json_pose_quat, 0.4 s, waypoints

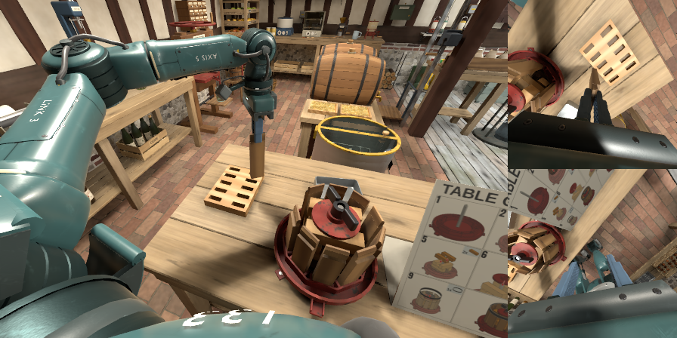R 297 -249 369, -1 -1 -100, -46 -89 1, 52. L 516 255 253, 0 -1 -100, 72 70 -1, 7. Base. Head 29 40. Camera 104 41 531, 67 37 -64, 48 -88 0
{"right": {"position": [0.297, -0.249, 0.369], "rotation": [0.006, 0.971, -0.237, -0.003], "gripper": 0.052}, "left": {"position": [0.516, 0.255, 0.253], "rotation": [0.001, 0.390, 0.921, -0.004], "gripper": 0.007}, "base": [0.000, 0.000, 0.000], "head": [0.498, 0.701]}

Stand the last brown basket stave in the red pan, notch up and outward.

{"left": {"position": [0.457, 0.138, 0.239], "rotation": [-0.001, 0.171, 0.985, -0.003], "gripper": 0.000}}
